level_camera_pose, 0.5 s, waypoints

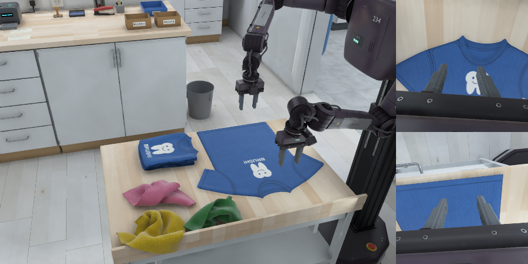R 227 801 1374, 0 100 0, 97 0 26, 50. L 330 800 998, 0 100 0, -96 0 -26, 50. Base. Camera 1713, 1 56 83, 100 -2 0
R557700593500600500597500526050 L582700499500600500404500474050 B500500500

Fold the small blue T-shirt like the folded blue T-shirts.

R525715583500600500596500527050 L551716490
